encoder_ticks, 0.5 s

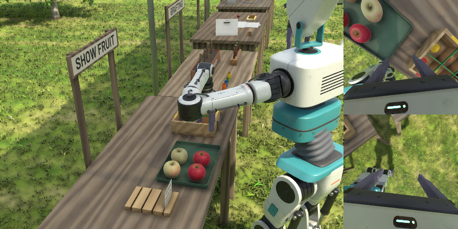R joints -10 132 27 103 -47 92 -152, 377 -341 326, 0 0 -100, 0 -100 0, 128. L joints 72 76 -68 130 89 -96 -43, 338 308 105, 1 0 -100, 99 -11 1, 86. Torso joints 380. Base. Camera -846 1275 926, 74 -50 -45, -57 -82 -4
1934,3546,2359,3216,1512,3095,313,128,2868,2909,1271,3529,3062,960,1562,86,380,0,0,2048

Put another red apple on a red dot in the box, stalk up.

1934,3548,2361,3214,1513,3097,313,128,2843,3264,1235,3629,3108,1080,1326,86,378,0,0,2048
